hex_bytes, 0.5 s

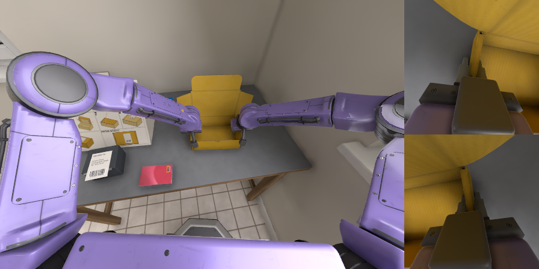R 177 541 457, -3 90 43, 100 0 6, 17. L -53 540 444, -3 90 43, 100 1 5, 17. Base. Camera 564, 0 78 62, 100 0 0

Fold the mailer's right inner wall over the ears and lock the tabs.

80A7FF7EB800800800A0580D8017EA7FF7F67FFA07800800800
